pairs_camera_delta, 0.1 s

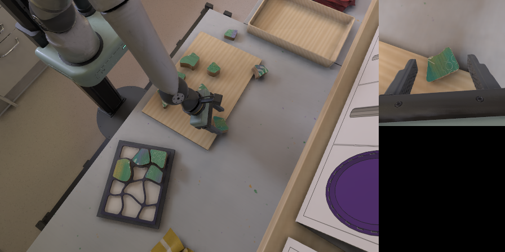R 99 -19 725, 63 33 70, -13 94 -33, 72. Camera 758, -3 -33 -94

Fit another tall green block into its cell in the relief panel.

position x=+6 y=+5 z=+15
